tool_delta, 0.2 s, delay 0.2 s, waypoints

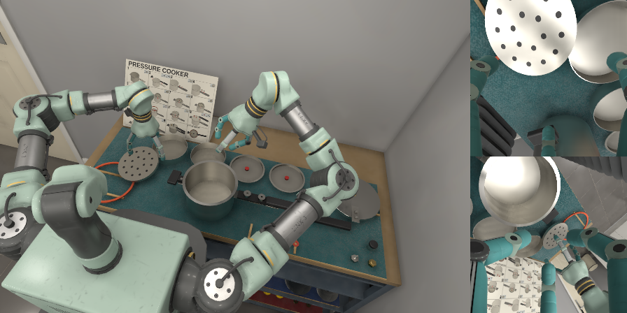R 11 640 590, -50 87 -4, -86 -50 -7, 46, tips 0 -31 146, 27 16 147, -26 15 146. L -262 818 720, -1 100 0, 17 0 99, 128, tips 0 77 147, 59 -35 150, -61 -35 150. Base. Camera 976, 5 76 64, 100 -7 0

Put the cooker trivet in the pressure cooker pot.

R501498499500500500501t500500500i500500500m500500500 L448466477501499506504t500497499i504498496m497499497 B500500500
